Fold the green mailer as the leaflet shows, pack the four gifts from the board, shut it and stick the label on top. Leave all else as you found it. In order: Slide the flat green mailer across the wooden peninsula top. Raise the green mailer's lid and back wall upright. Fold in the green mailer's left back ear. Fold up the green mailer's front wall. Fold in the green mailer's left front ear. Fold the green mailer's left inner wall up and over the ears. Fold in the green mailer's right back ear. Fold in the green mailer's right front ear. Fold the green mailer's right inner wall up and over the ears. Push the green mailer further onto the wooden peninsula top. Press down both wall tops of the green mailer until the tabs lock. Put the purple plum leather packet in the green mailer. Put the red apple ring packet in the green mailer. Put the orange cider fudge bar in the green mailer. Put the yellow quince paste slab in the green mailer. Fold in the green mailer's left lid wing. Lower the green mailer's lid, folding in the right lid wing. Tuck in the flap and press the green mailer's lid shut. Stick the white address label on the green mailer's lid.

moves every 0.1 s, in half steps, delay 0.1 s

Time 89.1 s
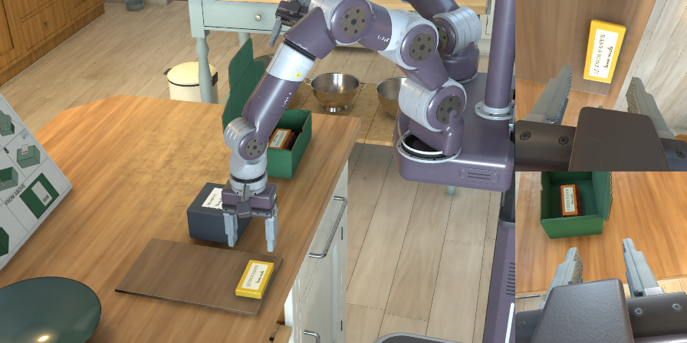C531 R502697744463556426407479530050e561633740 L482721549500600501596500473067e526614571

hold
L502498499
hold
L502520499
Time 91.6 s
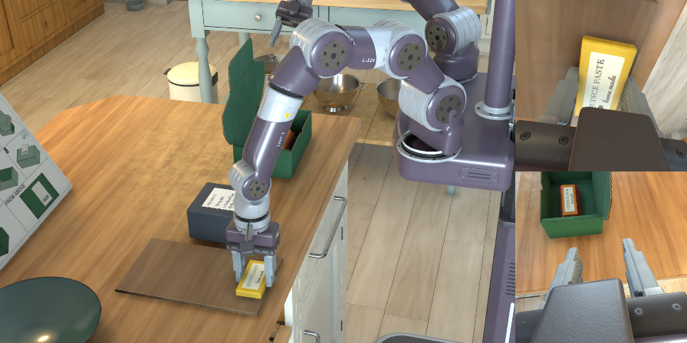C531 R502697745463556426407479530050e561633740 L483743550500600500596500472051e517627567

L502390514
L504388541
L506418575
L504454605
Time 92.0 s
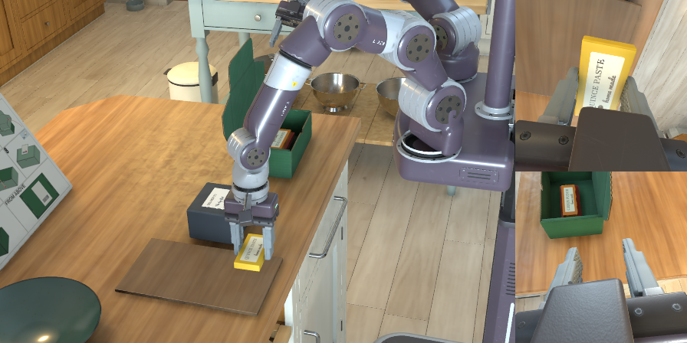C531 R502697745463556426407479530050e561633740 L483725554500600500596500472051e525615572

L505482624
L506490632
L506494632
Re500504500 L508496631e498488565
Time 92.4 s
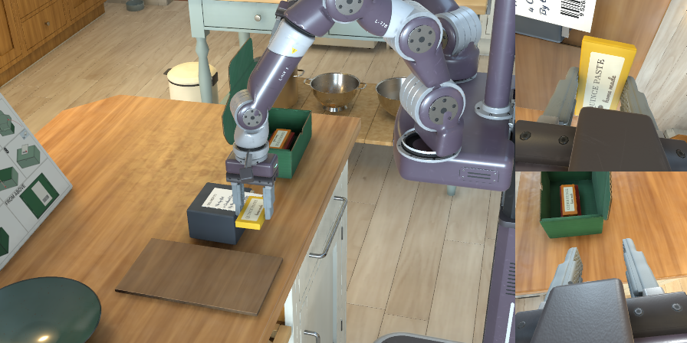C531 R501697745464556426407479530050e561633740 L483719577500600499596500472051e528609586

L508498631
L508498633
L506500632504500501500
L506498632
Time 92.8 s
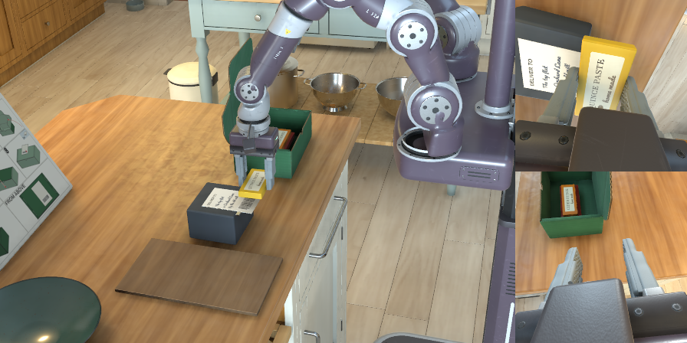C531 R502697745463556426407479530050e561633740 L484719604500600498596499472051e528607600

L508498631
L508498633
L510500631
L516502631
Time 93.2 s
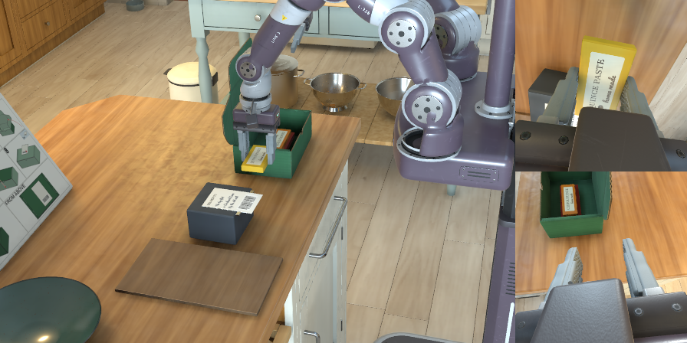C531 R502697745463556426407479530050e561633740 L485719630500600499596500472051e529609613

L525504626
L534504628
L538506627
L539508626
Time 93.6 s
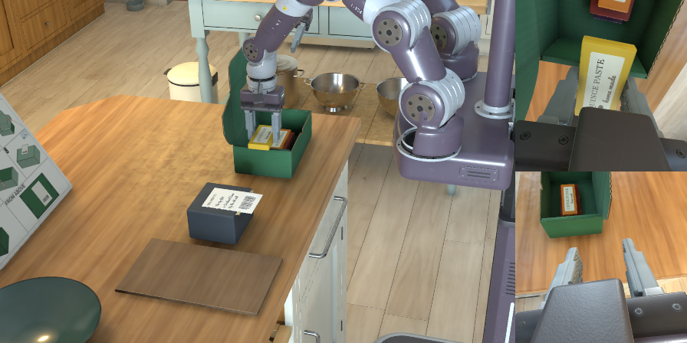C531 R502697745463556426407479530050e561633740 L489720657500600499596500472051e530614627

L535522611
L528546588
L519562557
L509564524
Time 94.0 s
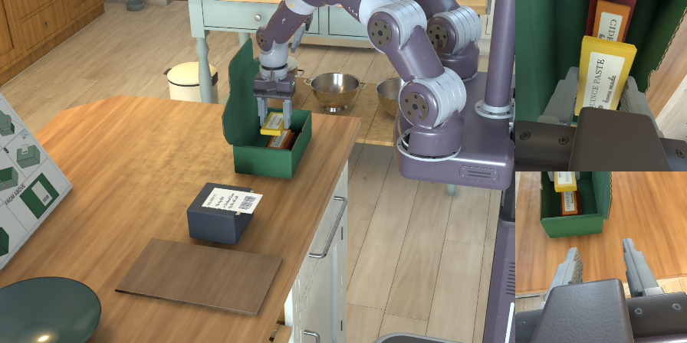C531 R502697745463556426407479530050e561633740 L496725680499600498596500472051e532622641

L504548505
L501522498
hold
hold
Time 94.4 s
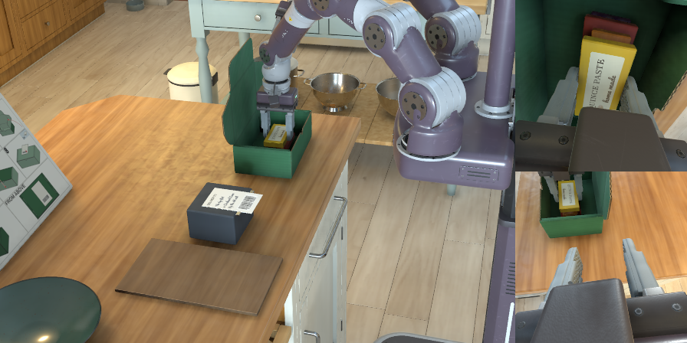C531 R502697745463556426407479530050e561633740 L497735683500600499596500472051e530629645

hold
L501498498502500499490
L501498498502500499513
L501498498500500500500
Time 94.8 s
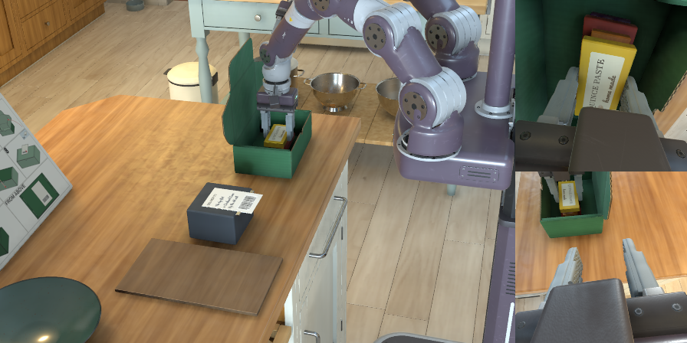C531 R502697745463556426407479530050e561633740 L497735683500600500596500472050e530629645

hold
hold
L501490496
L499448490
